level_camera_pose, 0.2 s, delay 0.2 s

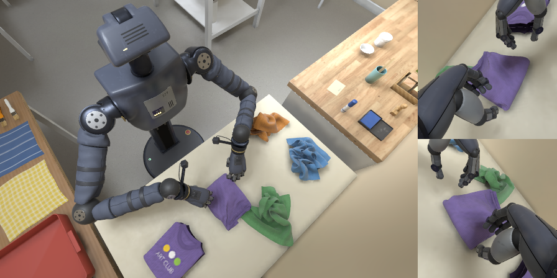R -15 922 122, 4 99 13, 96 0 -28, 34, tips 15 22 124, 21 71 125, 4 72 125, -12 72 122, -27 74 110. L 109 921 223, -14 99 0, -8 -1 100, 35, tips 15 -22 124, 21 -71 125, 4 -72 125, -12 -72 122, -28 -74 109. Base. Camera 1839, 2 92 38, 100 -2 0
R496730280504599513596500472034t500500500i500500500m500500500r500500500l500500500 L527730306486599500492499600035t500500500i500500500m500500500r500500500l500500500 B500500500

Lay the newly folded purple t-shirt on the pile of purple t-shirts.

R497733281503599513597500477030t500502500i500498500m500499500r500499500l500499500 L526733305487599498480500598029t500497500i500503500m500501500r500501499l500501500
